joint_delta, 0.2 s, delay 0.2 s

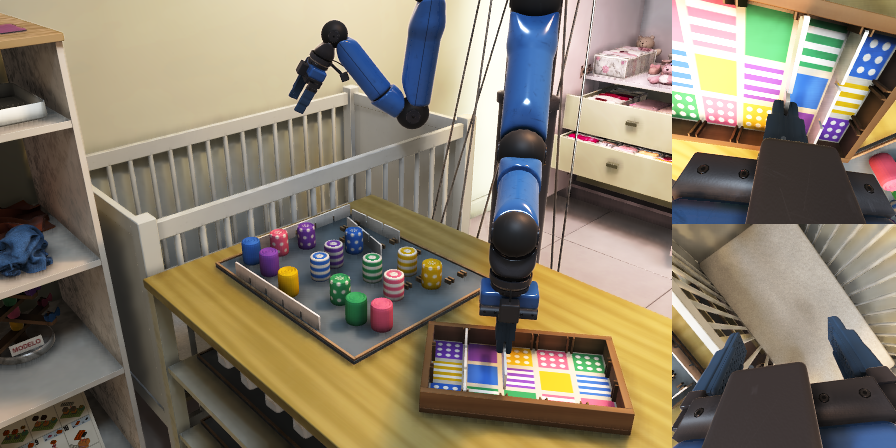R joints 29 -1 143 0 -111 -18, 405 -395 1050, 46 -25 -85, -23 -96 16, 94. L joints 49 35 56 0 -94 5, 443 627 850, -3 -3 -100, 80 -60 0, 3. Torso joints 711. Base. Camera 1108 1369 1555, -38 -82 -43, -90 43 -3

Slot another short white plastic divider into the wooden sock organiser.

L500508459500533500497 B500500500
